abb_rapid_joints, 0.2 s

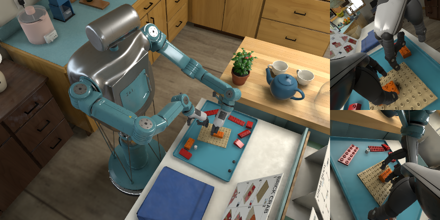R joints 81 -1 -105 88 -138 65 -101, 426 116 904, -6 -4 -100, 89 44 -7, 54, tips 15 0 124, 16 94 125, 6 43 74. L joints 46 19 -29 63 70 -86 -58, 505 152 879, -19 -4 -98, -21 98 0, 29, tips 15 -16 124, 15 -77 125, 7 -43 74. Torso joints 366. Base. Camera 822 -668 2130, -38 49 -78, 83 56 -6
T_ROB_R: MoveAbsJ [80.7,-1.3,-105.5,88.3,-137.6,65.1,-101.2], vmax, fine, tool0;
T_ROB_R: g_MoveTo 54.1;
T_ROB_R: Set_thumb [15.3,-0.3,124.1];
T_ROB_R: Set_index [15.5,94.1,125.0];
T_ROB_R: Set_middle [6.2,43.4,74.4];
T_ROB_L: MoveAbsJ [46.3,19.0,-29.2,63.4,69.8,-86.0,-58.3], vmax, fine, tool0;
T_ROB_L: g_MoveTo 29.1;
T_ROB_L: Set_thumb [15.1,-16.3,124.3];
T_ROB_L: Set_index [15.4,-77.4,125.2];
T_ROB_L: Set_middle [6.6,-43.4,73.9];
Set_torso [366.3];
Set_base [0.0,0.0,0.0];

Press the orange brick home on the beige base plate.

T_ROB_R: MoveAbsJ [73.7,-2.9,-103.0,80.8,-142.5,63.0,-105.8], vmax, fine, tool0;
T_ROB_R: g_MoveTo 54.3;
T_ROB_R: Set_thumb [15.3,-0.5,124.0];
T_ROB_R: Set_middle [6.2,43.4,74.2];
T_ROB_L: MoveAbsJ [46.3,19.0,-29.2,63.5,69.8,-86.0,-58.2], vmax, fine, tool0;
T_ROB_L: g_MoveTo 29.3;
T_ROB_L: Set_thumb [15.3,-16.7,124.3];
T_ROB_L: Set_index [15.3,-77.1,125.3];
T_ROB_L: Set_middle [6.5,-43.5,73.3];
